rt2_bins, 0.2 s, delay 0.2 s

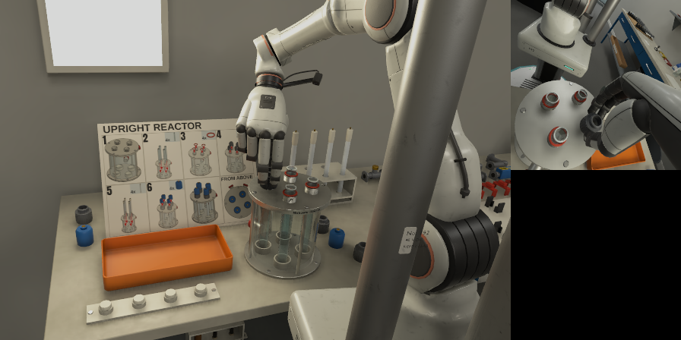R 459 183 226, 0 -1 -100, -97 25 0, 33, tips 20 39 176, 34 93 178, 9 94 177, -14 61 79, -31 60 72. Base. Camera -405 374 642, 89 -16 -42, -15 -99 7

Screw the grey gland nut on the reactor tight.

0 128 128 128 128 128 126 187 128 126 128 128 130 128 128 130 128 128 128 128 128 128 128 128 128 128
